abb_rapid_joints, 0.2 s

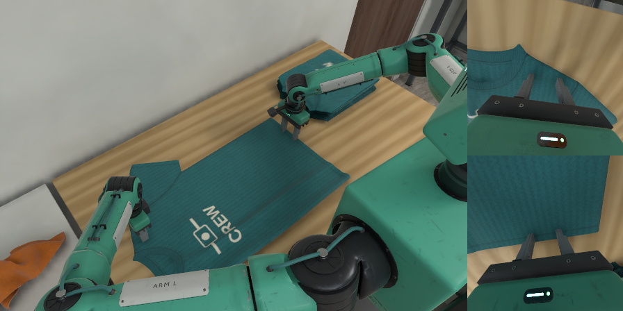R joints 83 35 -108 88 -96 68 -40, 619 -188 23, 0 0 -100, 99 10 0, 46. L joints 75 65 -99 96 80 -69 -51, 552 433 23, 0 1 -100, 99 10 0, 47. Torso joints 662. Base. Camera -27 489 989, 53 -35 -77, -55 -83 0
T_ROB_R: MoveAbsJ [82.9,34.5,-107.9,88.4,-95.8,67.8,-39.9], vmax, fine, tool0;
T_ROB_R: g_MoveTo 46.1;
T_ROB_L: MoveAbsJ [75.3,64.9,-99.0,96.1,80.5,-68.8,-50.5], vmax, fine, tool0;
T_ROB_L: g_MoveTo 46.7;
Set_torso [662.5];
Set_base [0.0,0.0,0.0];

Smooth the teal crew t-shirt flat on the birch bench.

T_ROB_R: MoveAbsJ [82.3,34.4,-108.0,88.1,-96.2,67.3,-39.8], vmax, fine, tool0;
T_ROB_L: MoveAbsJ [74.8,64.6,-99.1,95.7,80.2,-68.2,-50.5], vmax, fine, tool0;
